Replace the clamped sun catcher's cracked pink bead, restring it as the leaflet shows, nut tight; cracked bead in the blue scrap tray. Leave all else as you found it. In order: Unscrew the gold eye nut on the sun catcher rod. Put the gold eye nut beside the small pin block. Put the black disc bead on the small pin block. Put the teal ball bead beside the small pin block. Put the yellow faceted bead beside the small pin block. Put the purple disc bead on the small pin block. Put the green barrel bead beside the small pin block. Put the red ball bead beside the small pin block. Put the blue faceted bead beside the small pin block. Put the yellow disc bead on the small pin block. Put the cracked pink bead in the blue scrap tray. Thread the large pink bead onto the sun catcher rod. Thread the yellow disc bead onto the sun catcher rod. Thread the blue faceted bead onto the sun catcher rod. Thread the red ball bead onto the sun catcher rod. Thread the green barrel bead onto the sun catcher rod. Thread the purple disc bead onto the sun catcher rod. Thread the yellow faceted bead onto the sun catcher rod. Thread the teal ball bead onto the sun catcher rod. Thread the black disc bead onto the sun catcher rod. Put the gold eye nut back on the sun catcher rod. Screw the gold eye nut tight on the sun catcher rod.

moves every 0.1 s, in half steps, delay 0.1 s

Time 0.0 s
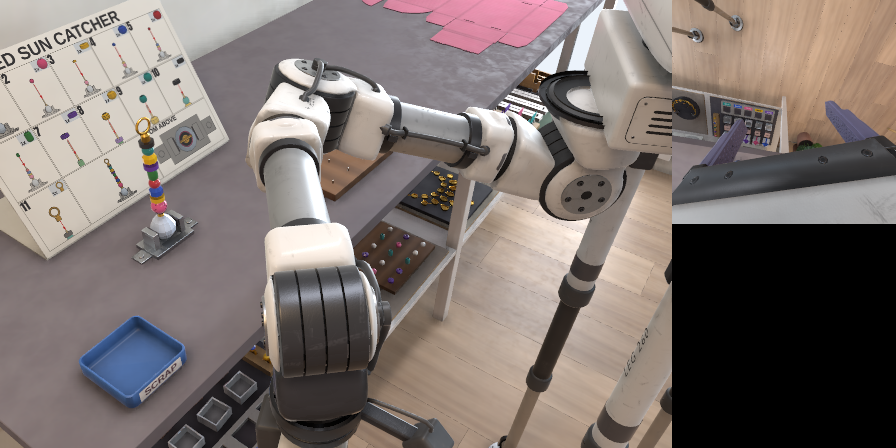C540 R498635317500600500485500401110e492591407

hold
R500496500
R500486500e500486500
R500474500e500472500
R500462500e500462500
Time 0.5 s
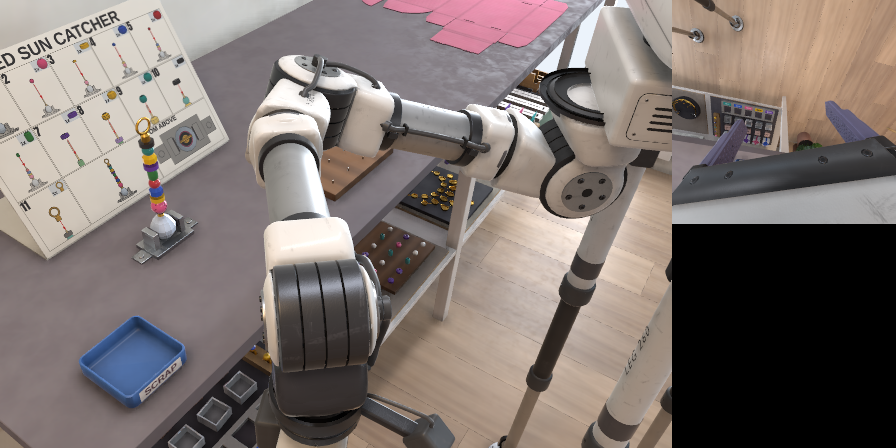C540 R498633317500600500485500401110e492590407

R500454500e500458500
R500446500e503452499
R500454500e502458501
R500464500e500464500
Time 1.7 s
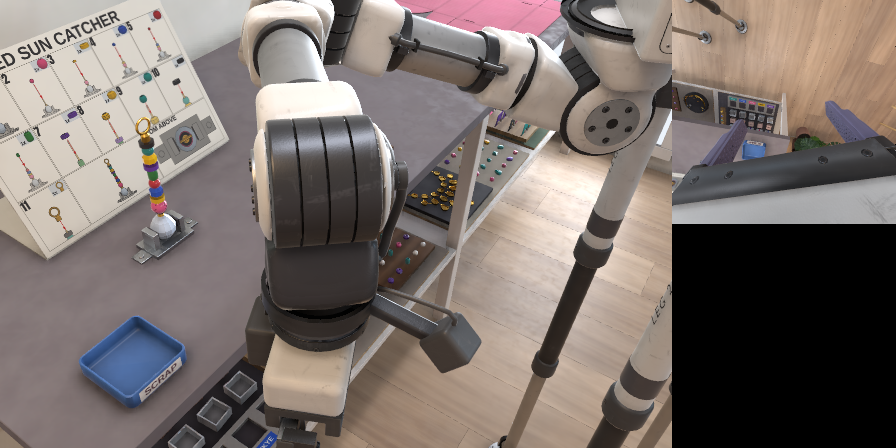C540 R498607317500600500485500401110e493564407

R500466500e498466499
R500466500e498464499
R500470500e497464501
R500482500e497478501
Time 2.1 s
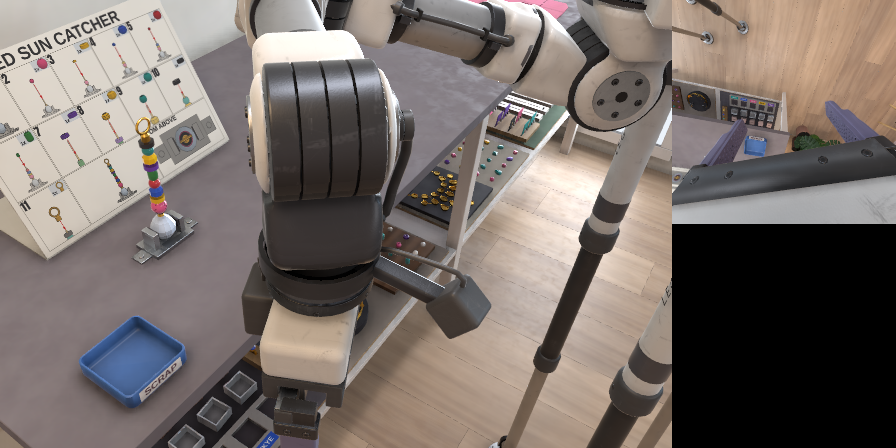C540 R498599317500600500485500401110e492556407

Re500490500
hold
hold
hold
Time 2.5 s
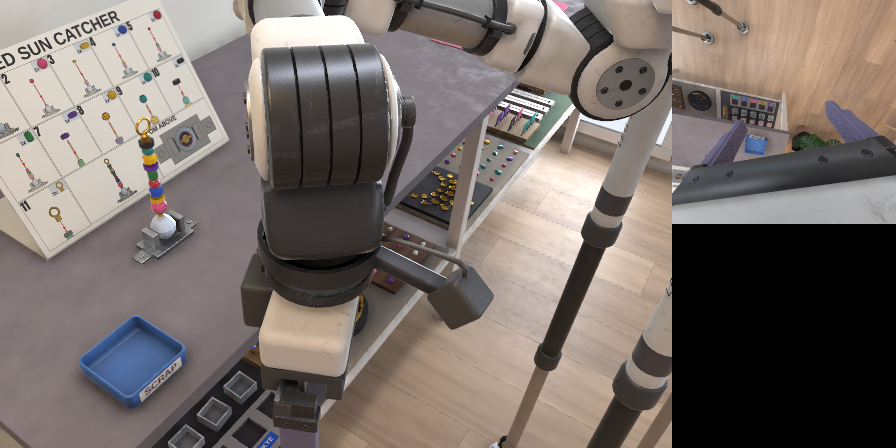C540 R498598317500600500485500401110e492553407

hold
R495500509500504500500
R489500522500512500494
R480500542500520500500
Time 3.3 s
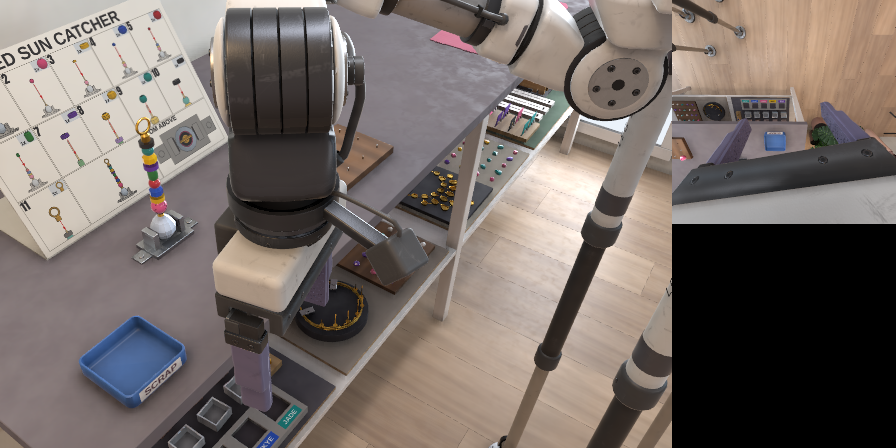C540 R491599331499600500461499408093e492552419

R464502572500536500494
R464504572501536498500
R462504572501536498495
R462504572502536501500
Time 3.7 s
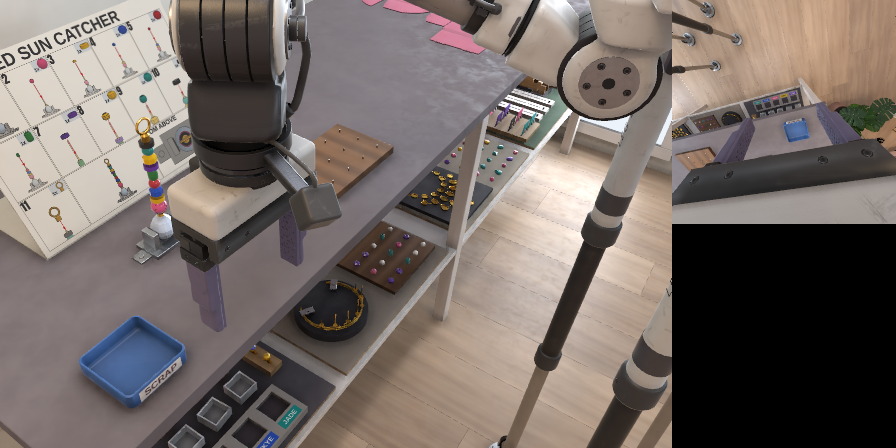C540 R483600347500600499437500422082e493552435

R464502572502538501494
R464502572500538500500
R464504570500536500495
R464504570500536500500
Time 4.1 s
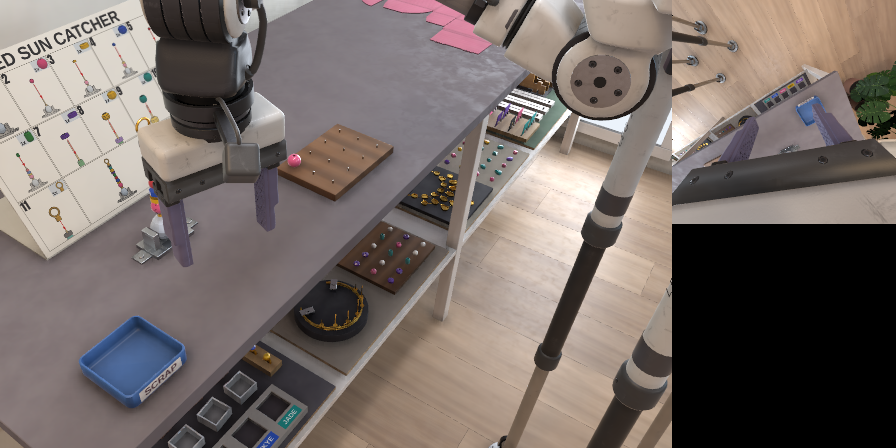C540 R474600363500600500418499443071e498552448

R464504572500536500494
R464504572500536500500
R464504572501536498495
R464504572503536499500
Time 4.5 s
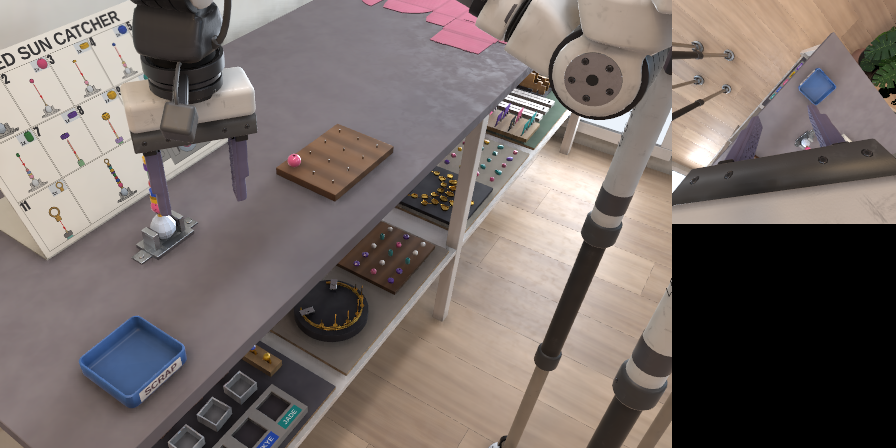C540 R466601378500600499405500468060e503552460

R464504572502536501494
R464504572500536500500
R464504572500536500495
R462504572502538501500
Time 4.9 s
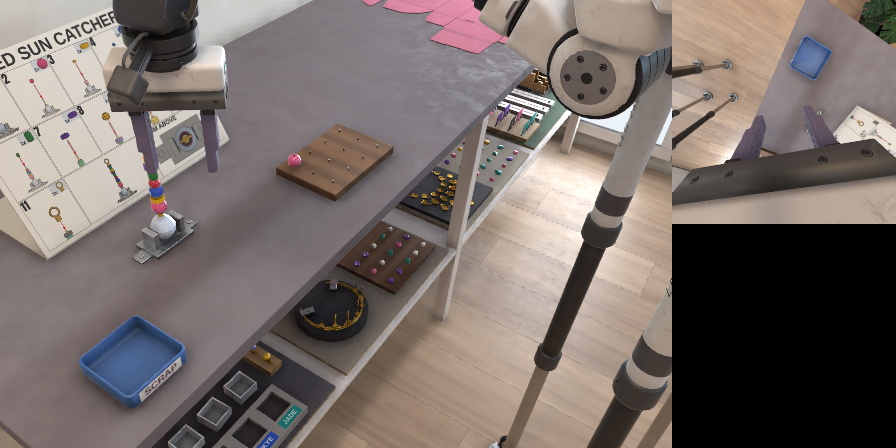C540 R458602394500600500400500495049e508552468

R464504572502538501494
R464504572500536500500
R464504572500536500495
R464504570500536500500
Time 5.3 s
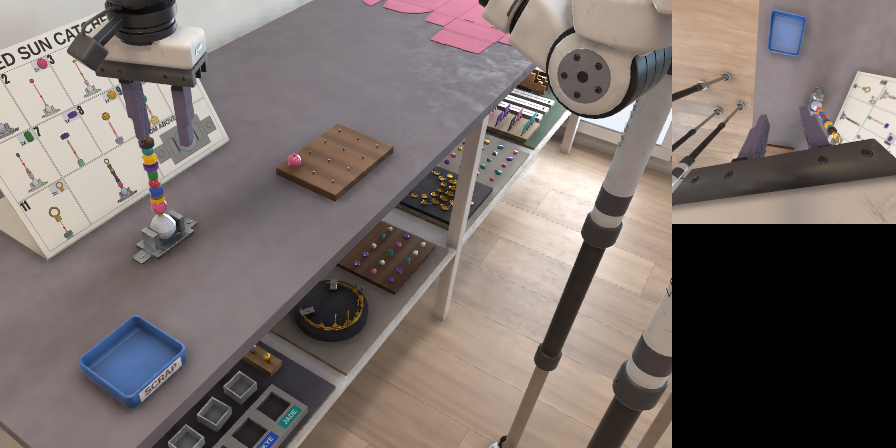C540 R450603410500600500403500523038e513552474

R464504570502536501494
R464506570502536501500
R466508567500534500500
R469514562500526500500
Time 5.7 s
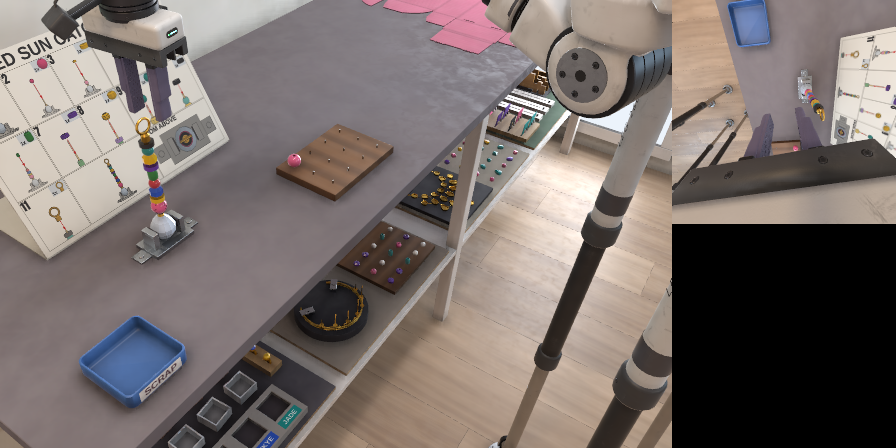C540 R442604425500600500413500549032e515553477

R471516558502518501500
R472518554
R476518549499502502497
R482516536499500502497
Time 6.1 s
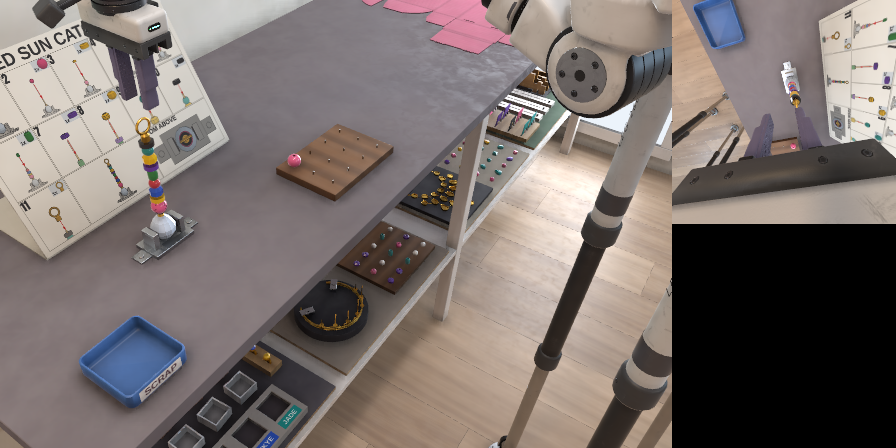C540 R435608438501600500419500559032e516555479

R489510522
R495504509
hold
R500500500
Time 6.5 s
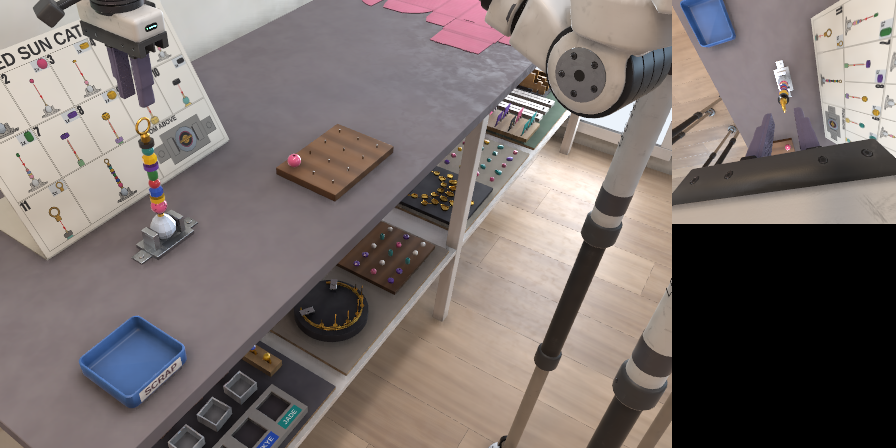C540 R433610442500600500419500558029e516557480

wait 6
R500508500
R501520498500498500500
R501532498500496500500
R499538497
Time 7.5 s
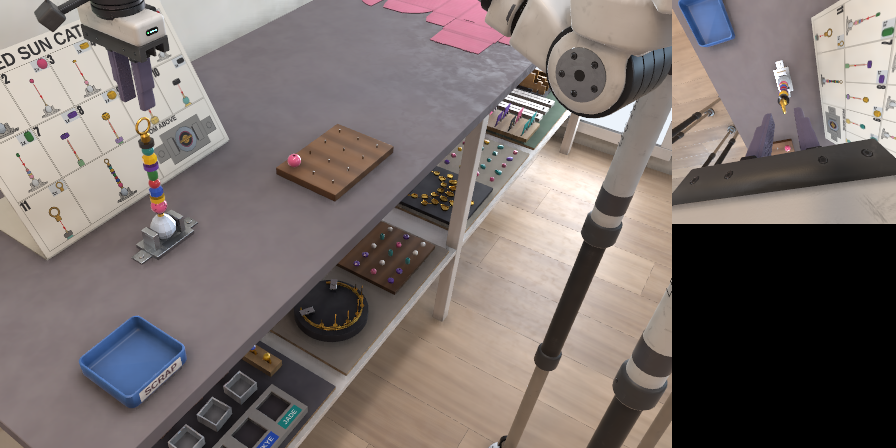C540 R433611442500600500419500558029e516558480

R501540498500498500500
R501536498
R500526500
R500514500
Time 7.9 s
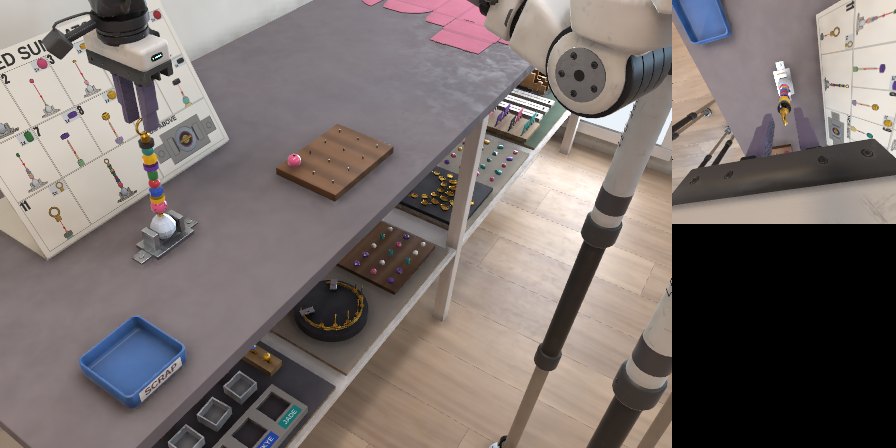C540 R433620441500600500418500557029e515562481

R500506500
hold
hold
R500500500500500500471
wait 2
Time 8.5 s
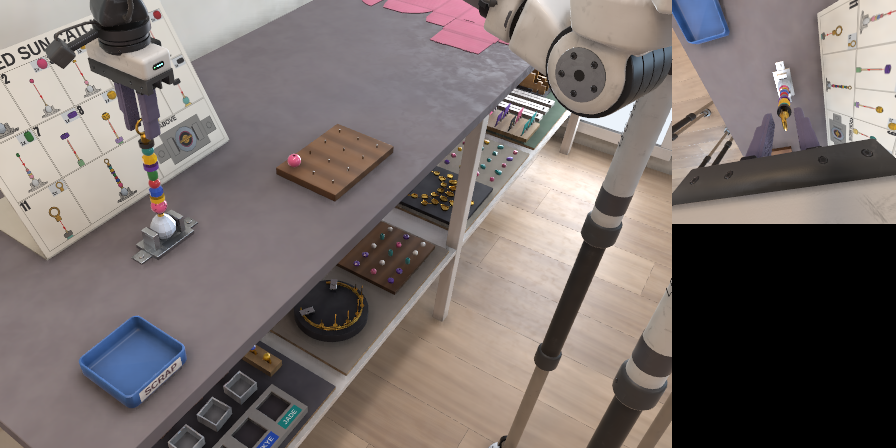C540 R433622441500600500418500557029e515563481

hold
hold
hold
hold
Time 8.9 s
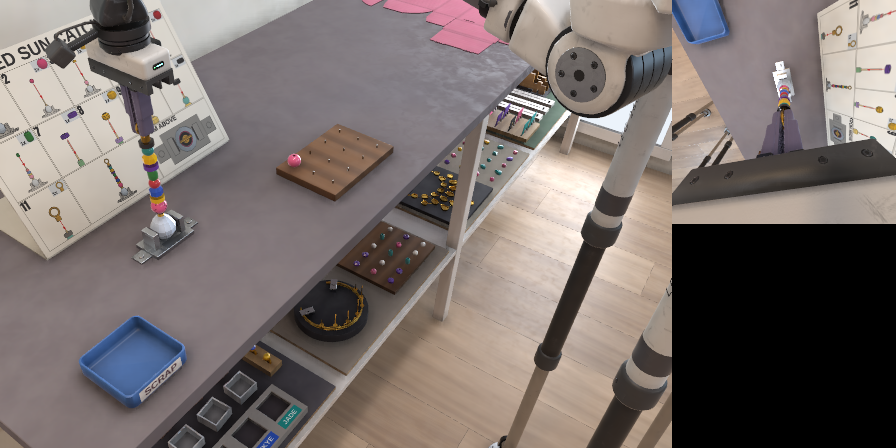C540 R433622441500600500418500557004e515563481

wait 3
R500500500500468500500
R500500500500436500500
R500500500500416500500
R500500500500406500500
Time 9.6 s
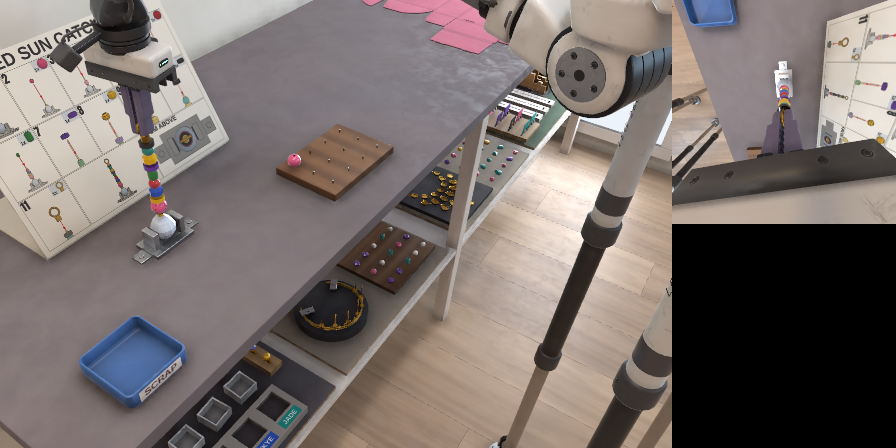C540 R433622441500600500407500536003e515564481

R500500500500402500500
R498500499498402499500
R498500499498402499500
R498498499500402500500
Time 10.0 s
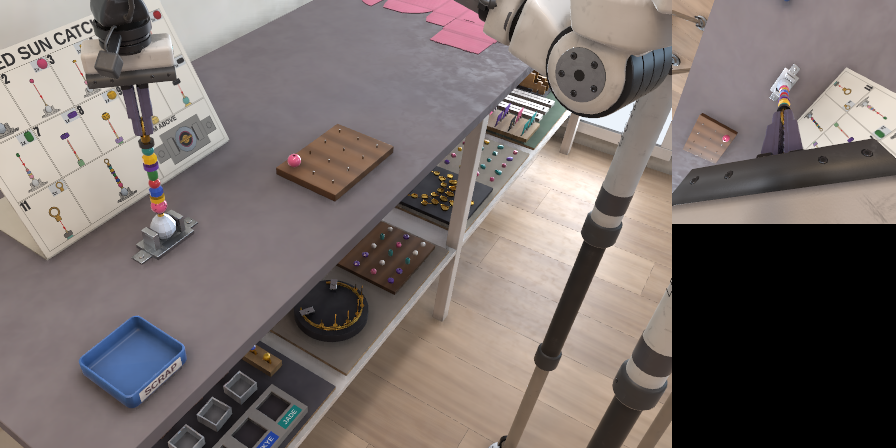C540 R434622441500600500406500465003e515566482

R498500499498400499500
R498500499498400499500
R498500499500402500500
R496500499500404500531
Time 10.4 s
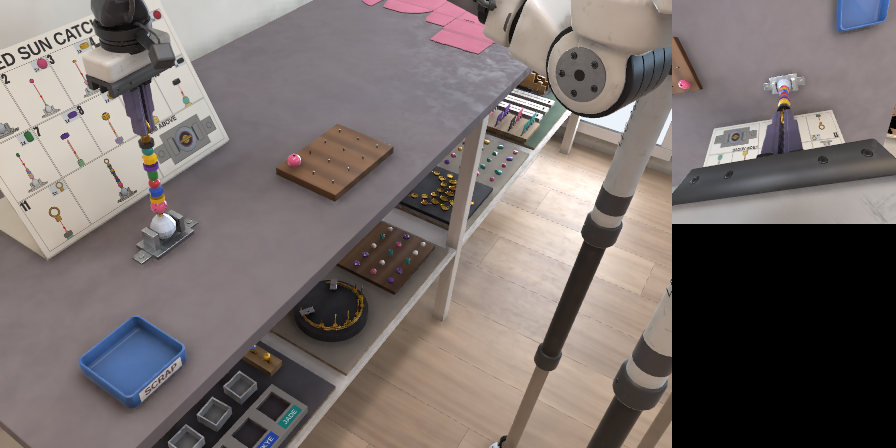C540 R434622442500600500456500410003e515568482

R496500499498412499500
R496500499498426499500
R498500499501456498500
hold
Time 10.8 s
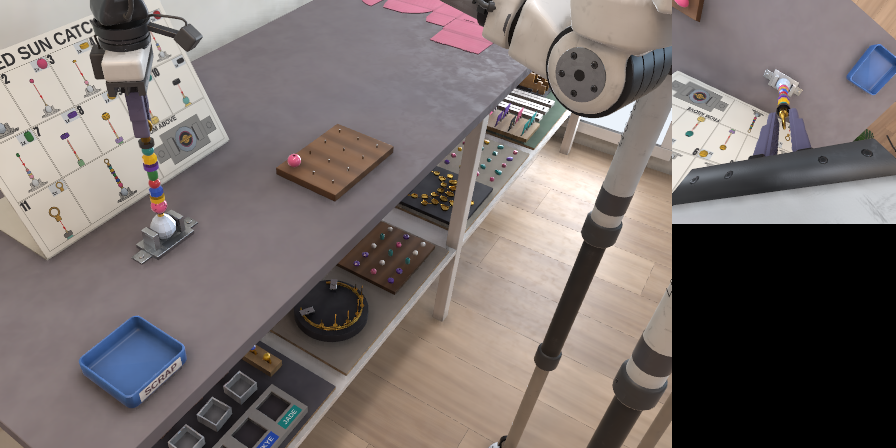C540 R433622442500600500520500402023e515569482

R503500499500498500500
hold
R500500500
hold
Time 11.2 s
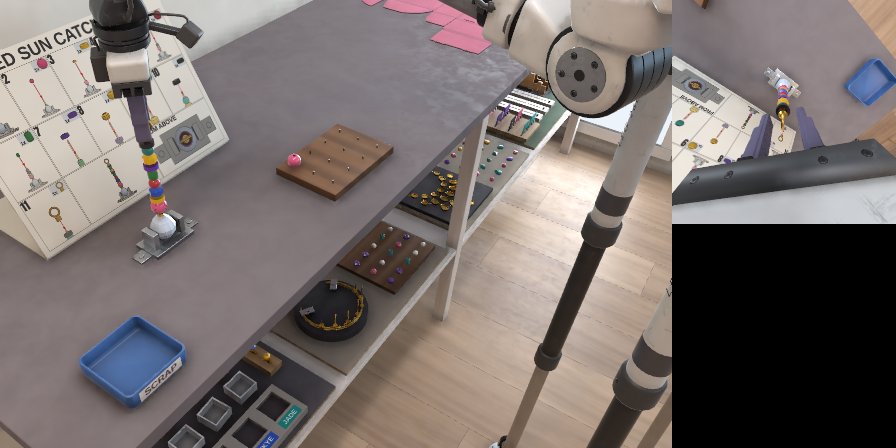C540 R433622441500600500526500404034e514569482

hold
R500500500500534500500
R500500500500572500500
R499500502500594500500
R499502502500604500500
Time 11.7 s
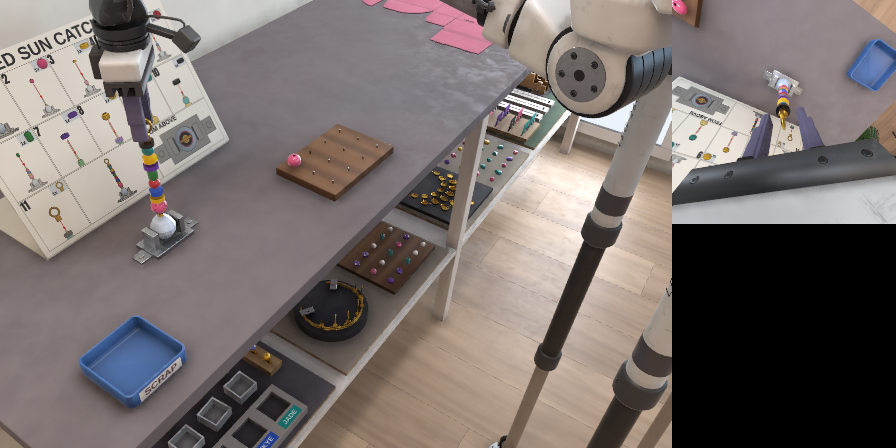C540 R433622441500600500500500400034e515569482

R499502502502610501500
R500500500502610501500
R500500500500610500500
R500500500500610500500
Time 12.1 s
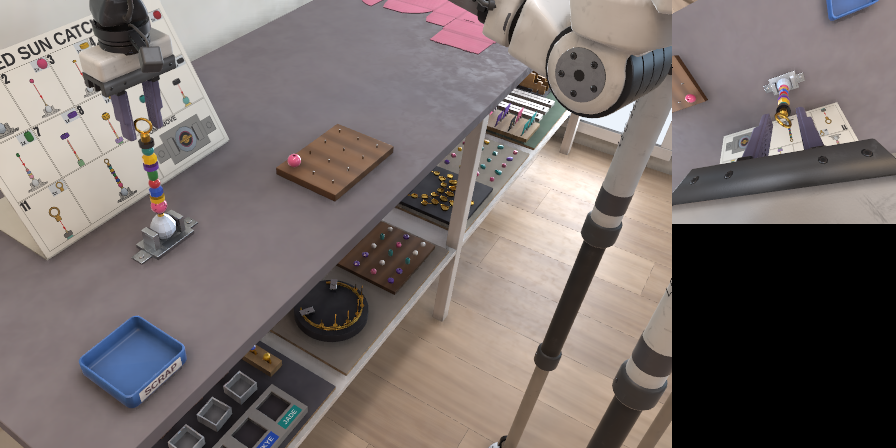C540 R433622442500600500428500431034e515567482

R500500500500610500500
R500500500500610500500
R499500502500612500500
R500500500500612500466
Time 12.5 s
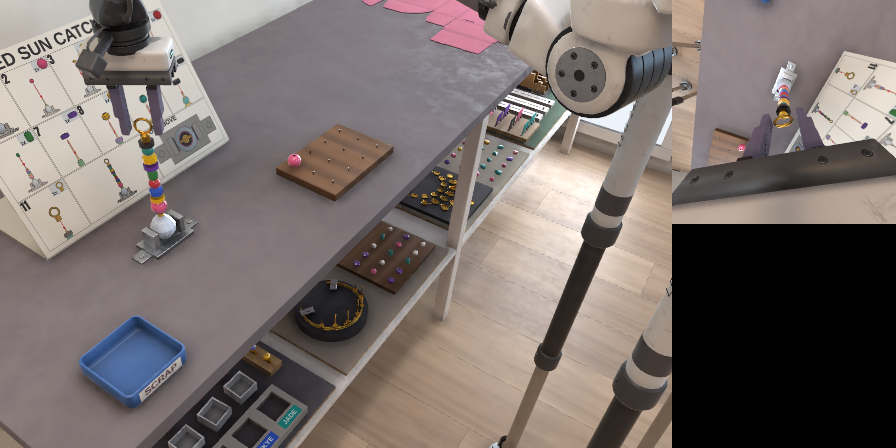C540 R433622442500600500400500507034e515564481

R500500500500610500500
R500500500500608500500
R500500500500598500500
R499500502502576501500e500498500
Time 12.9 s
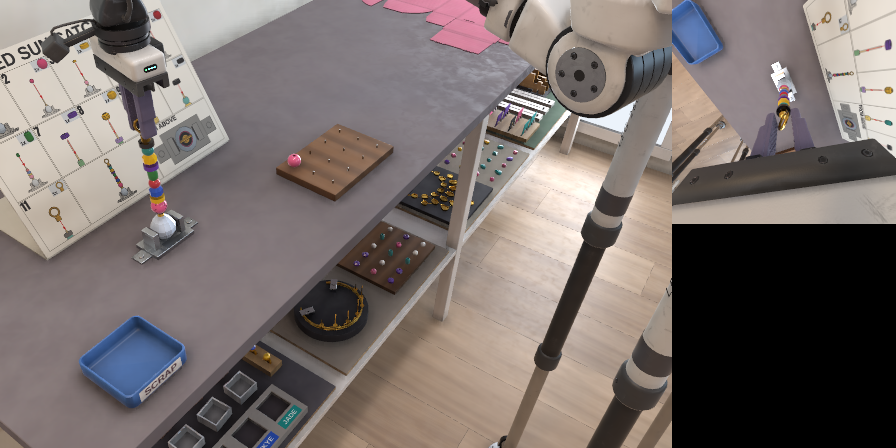C540 R433622442500600500438500579013e515562481

R499500502500514500500
R499500502500450500500
R497500501500410500500
R497500501500394500500
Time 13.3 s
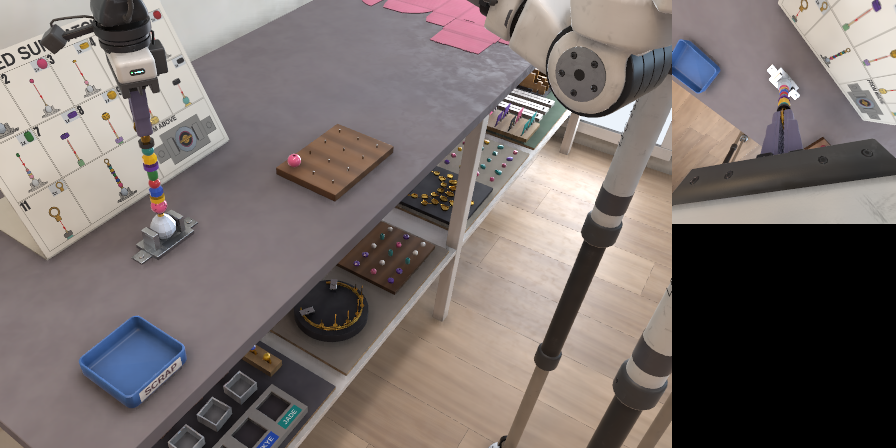C540 R433622442500600500450500587004e515562481

R497500501500388500500
R499500502500388500500
R499500502500388500500
R497500501498388499500
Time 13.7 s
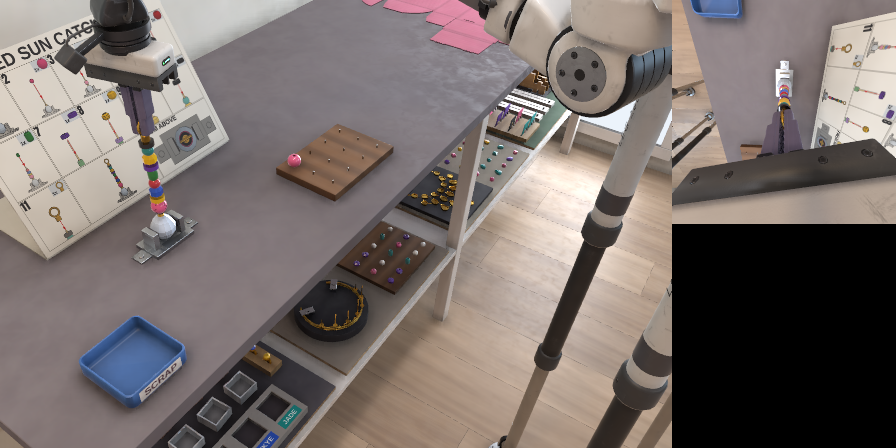C540 R433622442500600500403500524004e515565481

R497500501498388499500
R497500501498388499500
R497500501498388499500
R497500501498388499500
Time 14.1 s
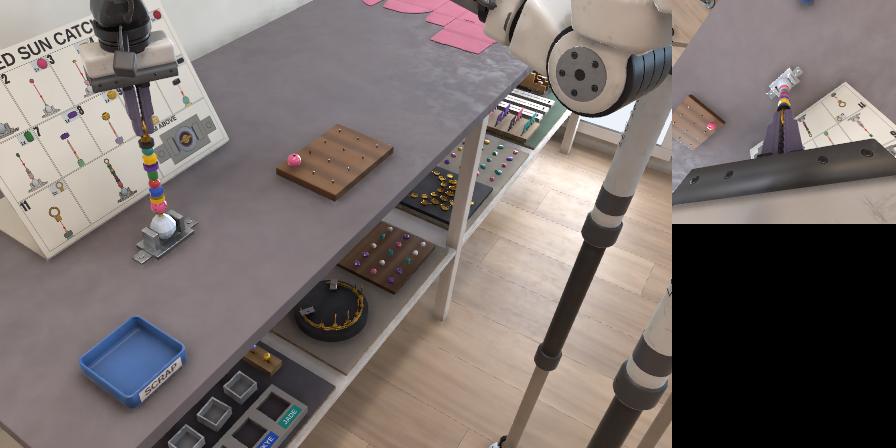C540 R433622442500600500417500444004e515567482

R497500501498388499500
R497500501498390499530
R497500501498400499500
R497500501501422498500
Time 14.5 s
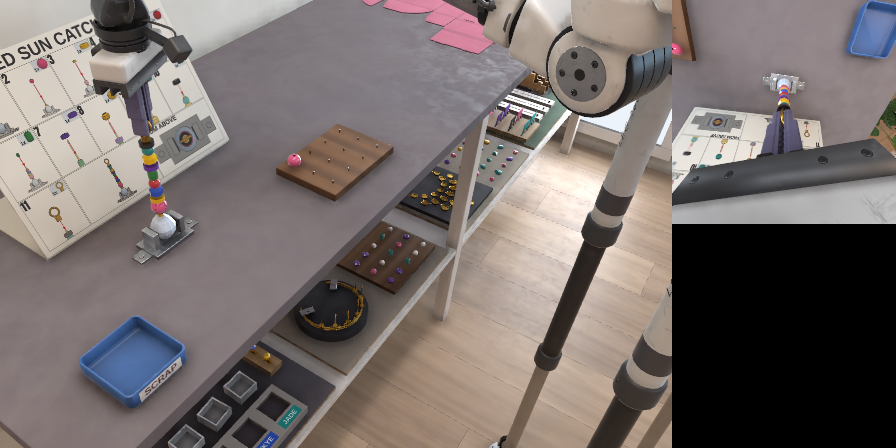C540 R433622442500600500486500401004e515569482

R500500500501484498500
R501500498500550500500
R500500500500588500500
R500500500500604500500
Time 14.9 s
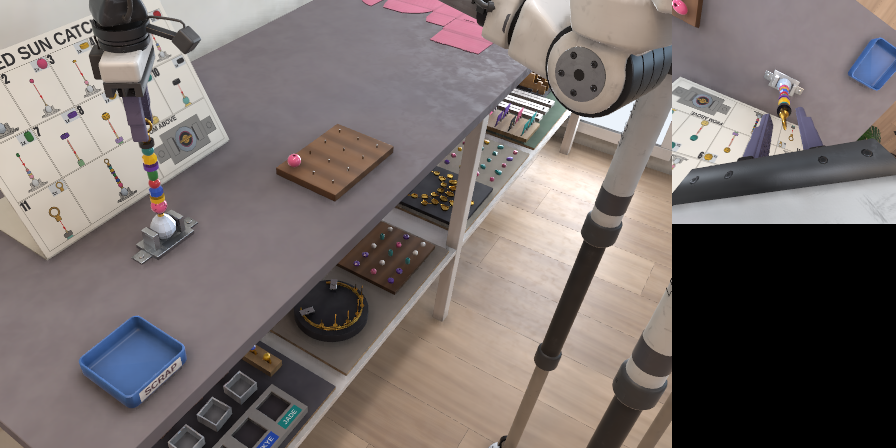C540 R433622442500600500500500400034e515569482

R500502500500610500500
R500500500500610500500
R500498500500610500500
R500500500500612500500
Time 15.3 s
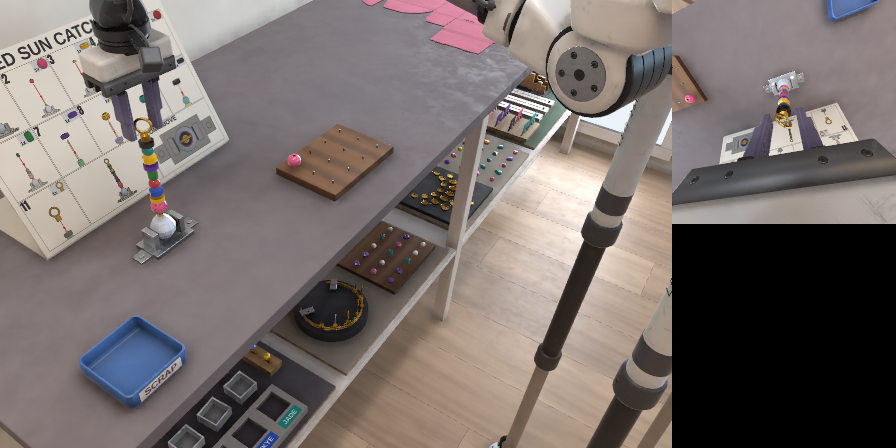C540 R433622442500600500428500431034e515567482

R500502500500612500500
R500500500500610500500
R500498500500610500500
R500500500500610500466
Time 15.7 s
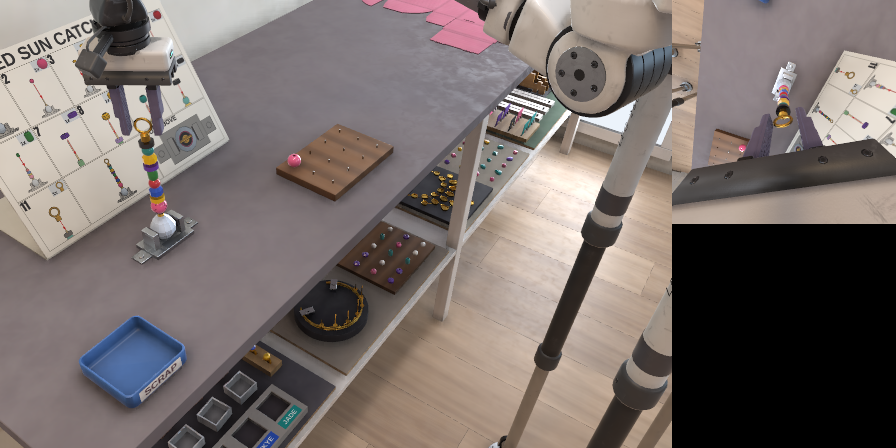C540 R433622442500600500400500508034e515565481

R500500500500610500500
R500500500502608501500
R500500500503598499500
R500500500500582500500
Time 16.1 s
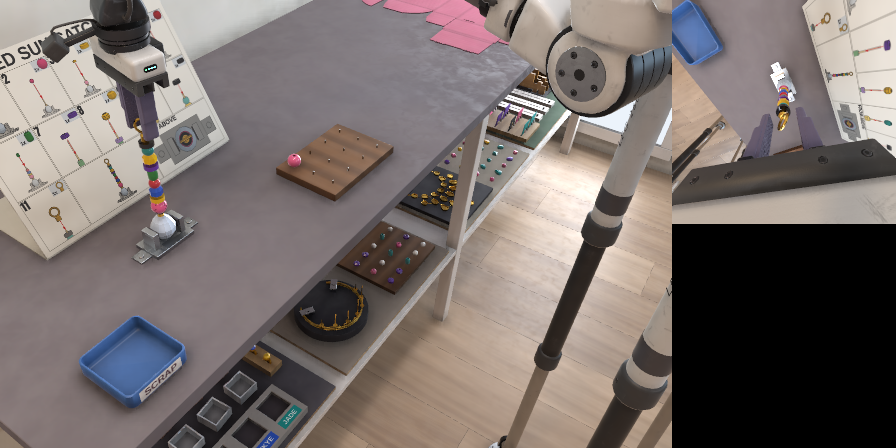C540 R433622442500600500438500579030e515562481

R500500500500550500500
hold
R499500502500502500500
hold
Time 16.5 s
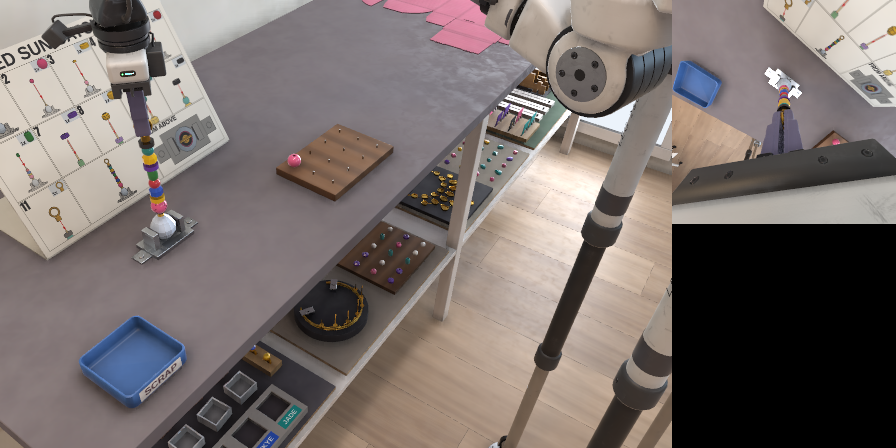C540 R433622442500600500474500597004e515561480

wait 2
R500500500500464500500
R499500502500428500500
R499500502500406500500
R499500502500396500500
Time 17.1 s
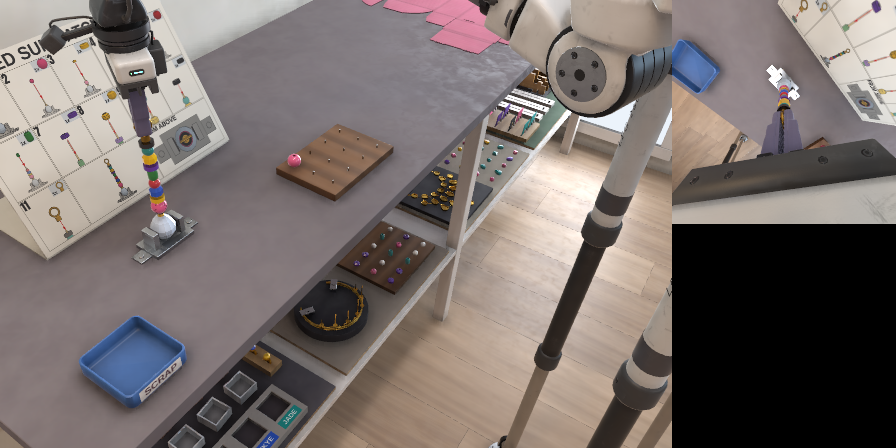C540 R433622442500600500449500586004e515562481

R499500502498390499500
R499500502498388499500
R499500502498390499500
R499500502498390499500
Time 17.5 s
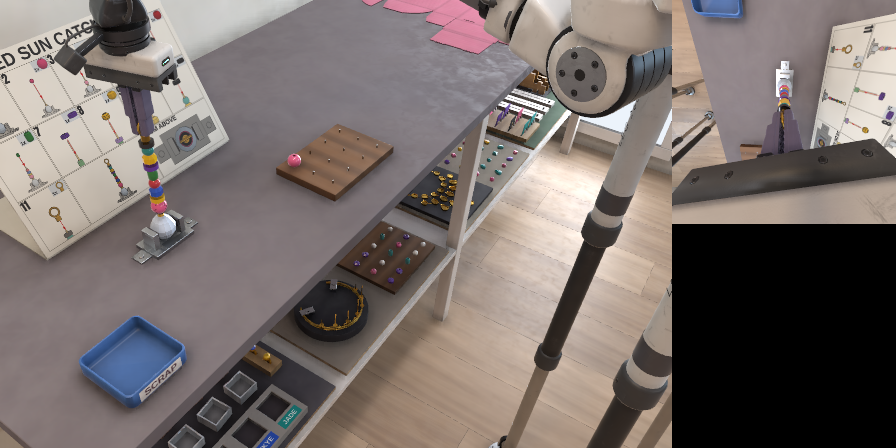C540 R433622441500600500403500523004e515564481

R499500504498388499500
R499500504498388499500
R497500503498390499500
R497500501498390499500
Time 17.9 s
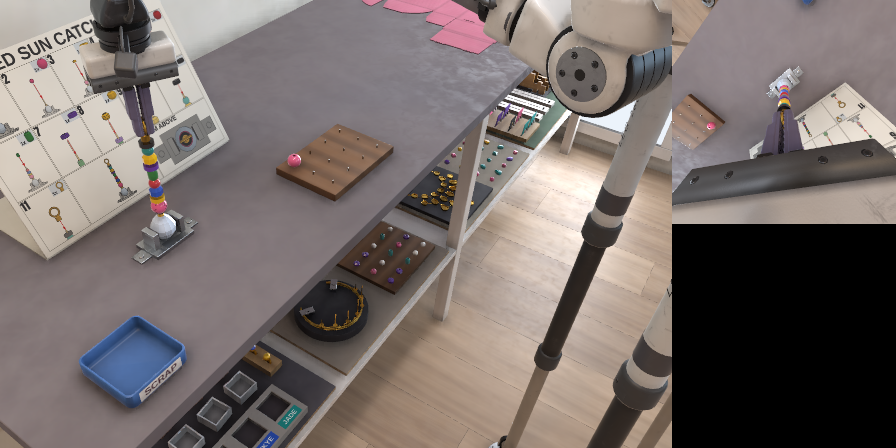C540 R434622442500600501418500443004e515567482

R497500501498388499500
R497500501498390499531
R497500501498400499500
R497500501501422498500
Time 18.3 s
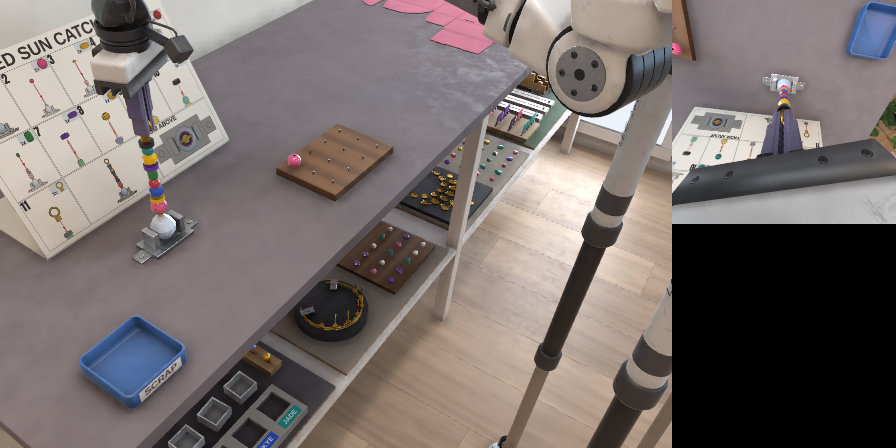C540 R434622442500600500487500401004e515569482

R497500501501486498500
R498500499500552500500
R500500500500590500500
R501500498500604500500
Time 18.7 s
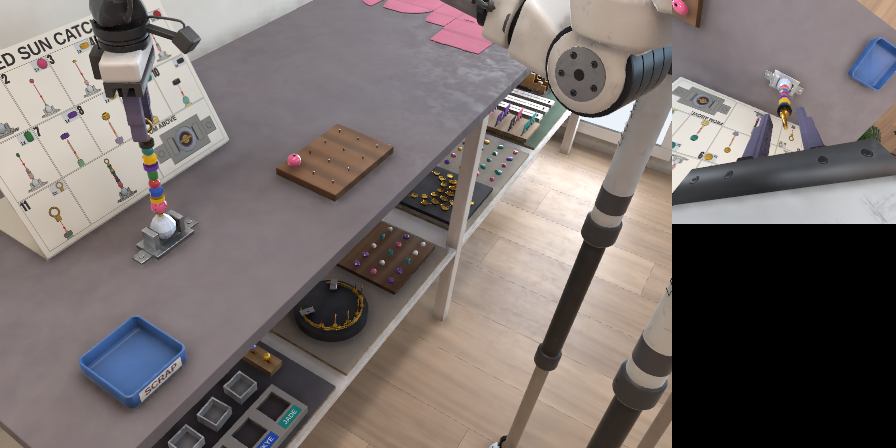C540 R433622442500600500500500400035e515569482

R501500498500608500500
R500500500500610500500
R499498502500612500500
R500500500500610500500
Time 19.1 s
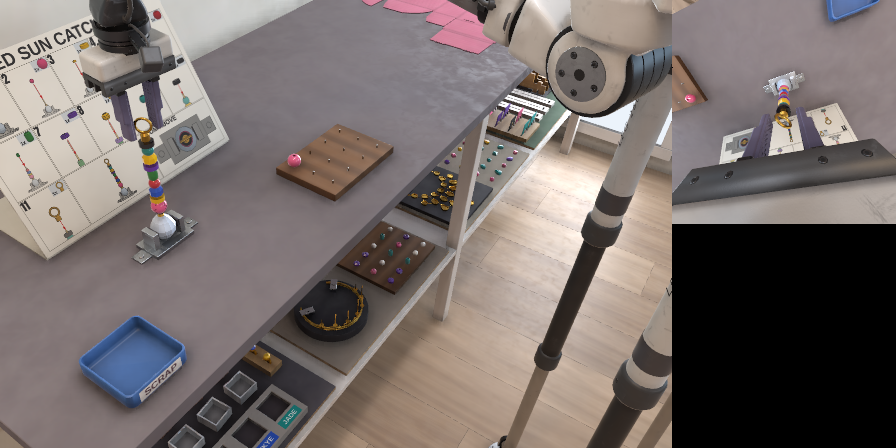C540 R433622442500600500428500431035e515567482

R500500500500610500500
R500500500500610500500
R500500500500610500500
R500500500500610500466e499492497
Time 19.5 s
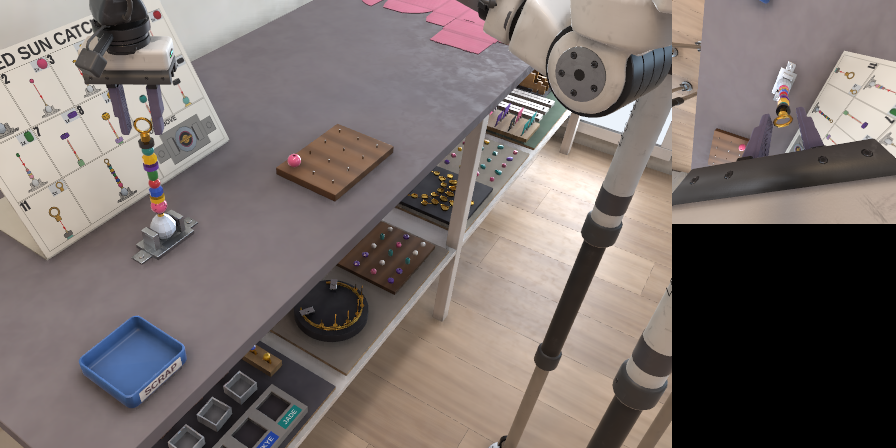C540 R433622442500600500400500507035e515565481

R500500500502610501500
R500500500502610501500
R500498500500600500500
R499500502500576500500
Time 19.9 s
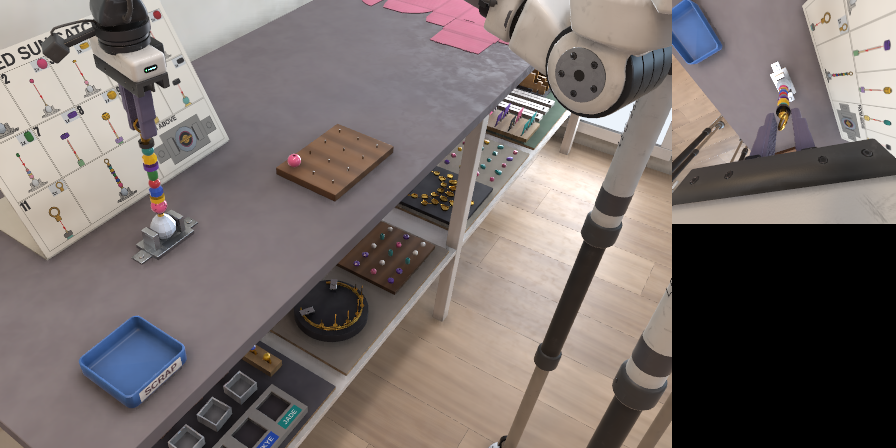C540 R433622442500600500438500579015e515562481

R499500502500514500500
R499500502500450500500
R499500502500410500500
R499500502500394500500
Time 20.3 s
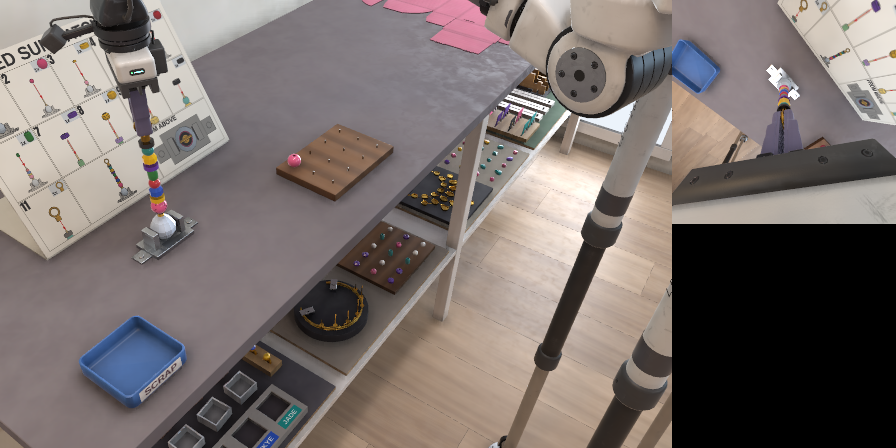C540 R433622442500600500450500587004e515562481

R499500502500390500500
R499500502498388499500
R499500502498388499500
R499500502498388499500
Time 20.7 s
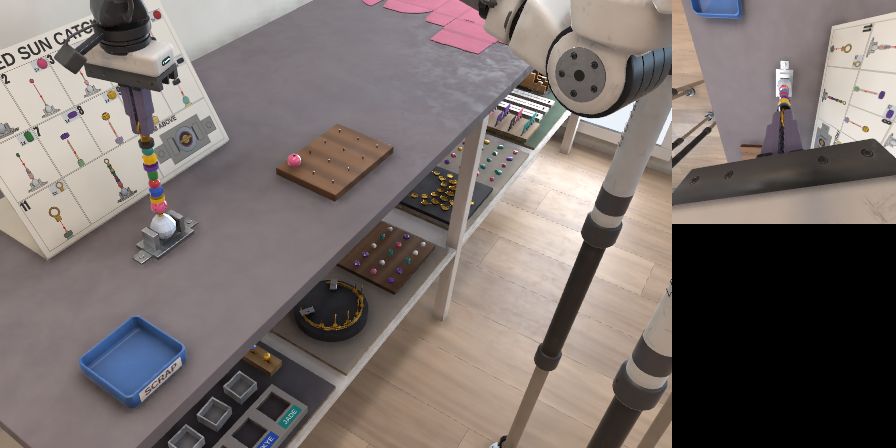C540 R433622442500600500403500523004e515564481

R497500501498388499500
R497500501498388499500
R497500501498388499500
R497500501498388499500
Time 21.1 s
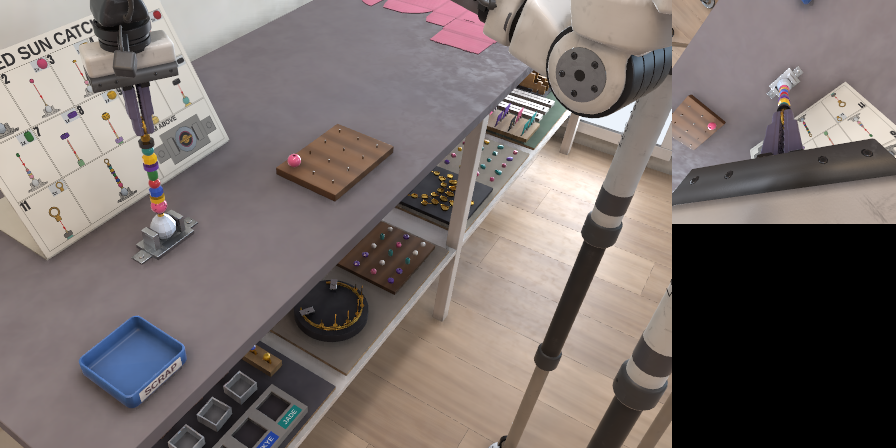C540 R433622442500600501417500444004e515567482

R497500501498388499500
R497500501498390499530
R497500501498398499500
R497500501501420498500
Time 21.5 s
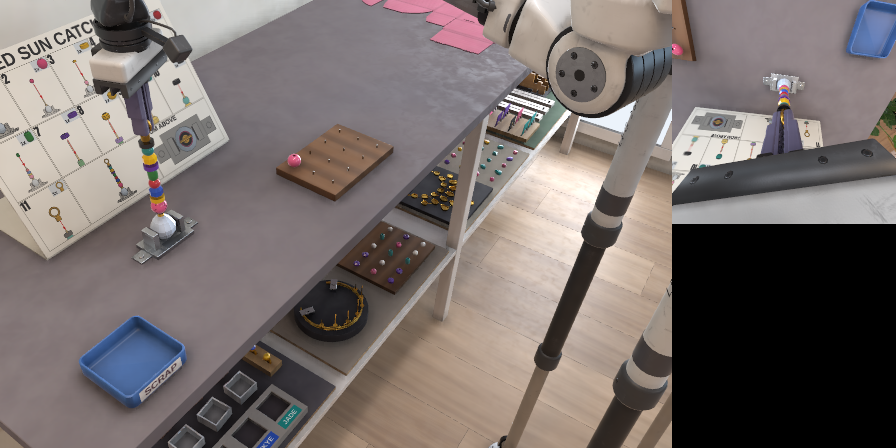C540 R434622442500600500486500401004e515569482

R497500501501484498500
R497500501500550500500
R500500500500588500500
R503500499500604500500
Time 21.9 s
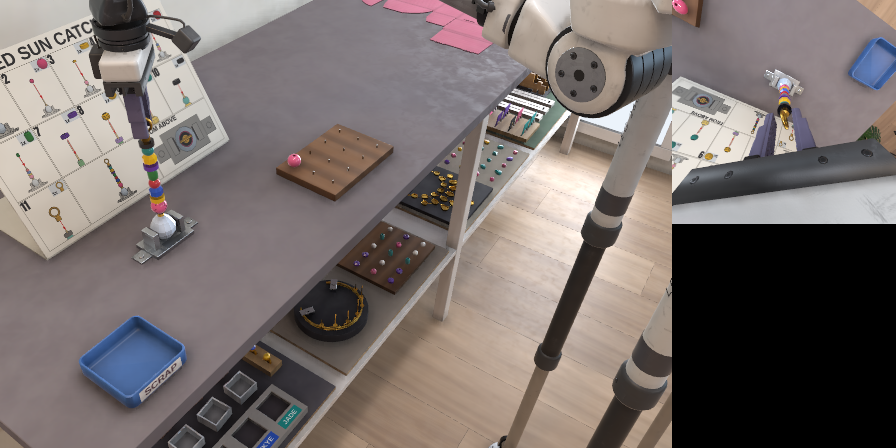C540 R433622442500600500500500400031e515569482

R501500498500610500500
R500500500500612500500
R500500500500610500500
R500500500500610500500
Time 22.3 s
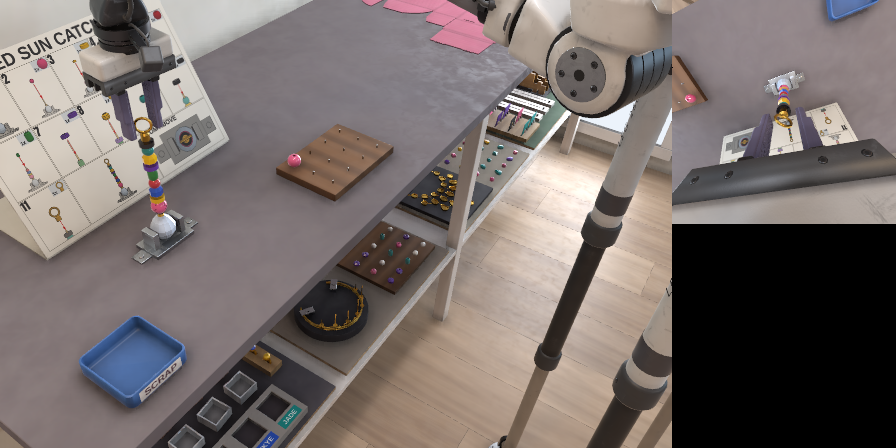C540 R433622442500600500428500431034e515567482

R500500500500610500500
R500500500500610500500
R500500500500610500500
R500500500500612500466
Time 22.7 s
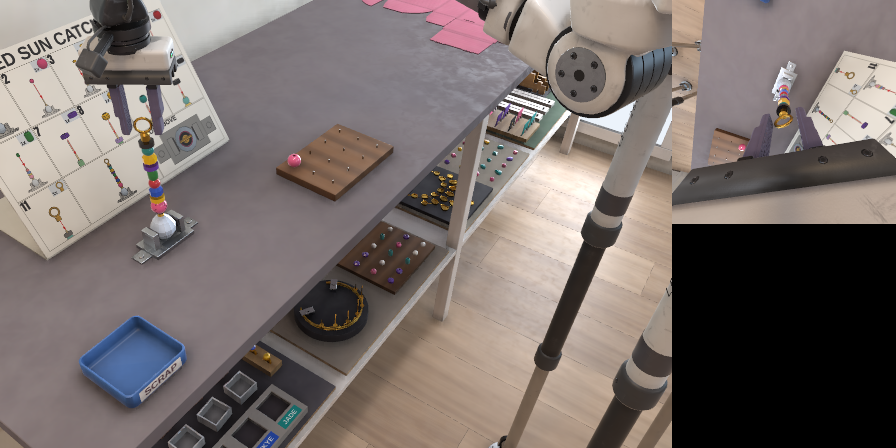C540 R433622442500600500400500507034e515565481

R500500500500612500500e499492497
R500500500500608500500
R500500500500598500500
R499500502500582500500
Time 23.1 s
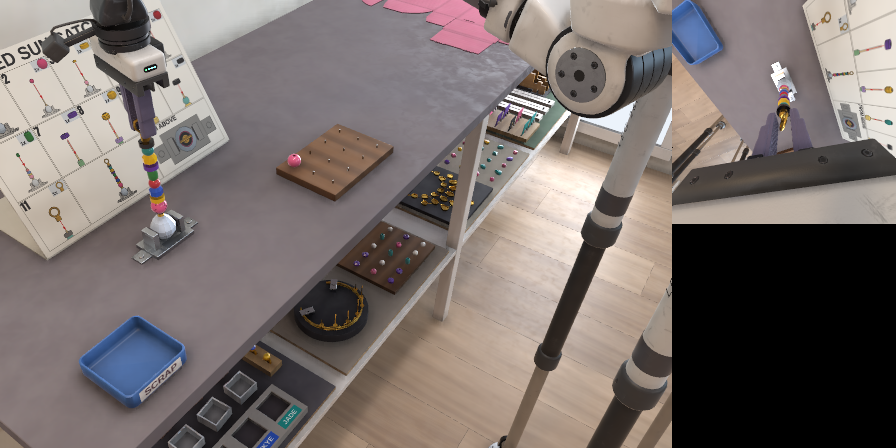C540 R433622442500600500438500579011e515563481

R499500502500548500500
R499500502500518500500
hold
hold
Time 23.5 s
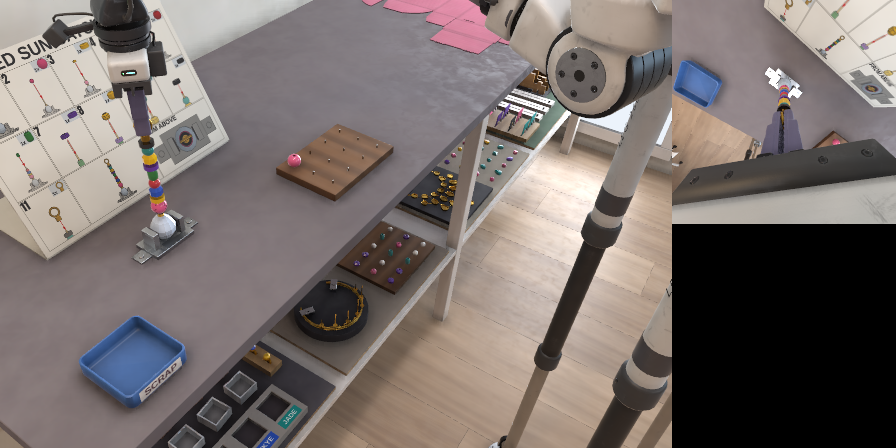C540 R433622442500600500474500597004e515561481

R499500502500464500500
R499500502500426500500
R499500502500406500500
R499498502500394500500
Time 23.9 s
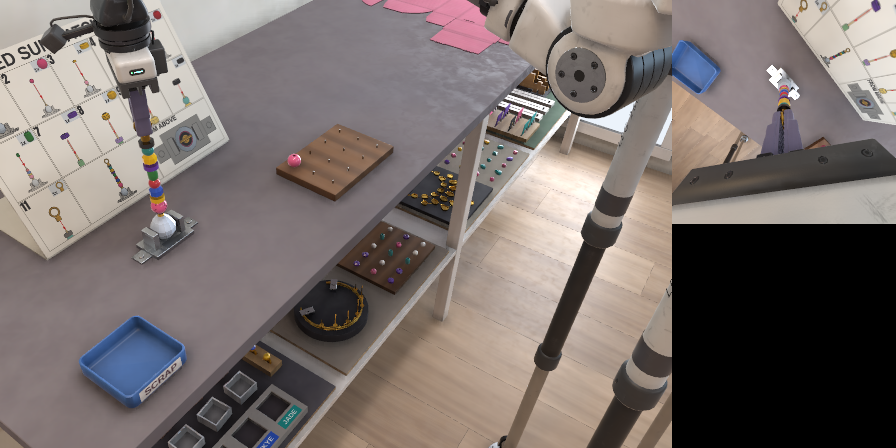C540 R433622442500600500450500586004e515562481

R499498502500388500500
R499500502500388500500
R499498502500388500500
R499498502500388500500
